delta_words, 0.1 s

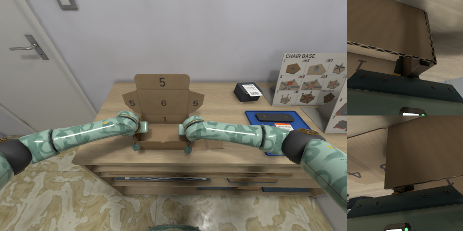R 76 538 386, 0 83 56, -100 0 0, 2. L -168 539 388, 0 87 50, -100 0 -1, 10. Base. Head 0 48. Camera 565, 0 74 67, 100 0 0

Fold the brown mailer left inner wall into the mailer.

R down 1 away 1 open 28 L down 9 away 1 tipaway 1 close 10 B500500500
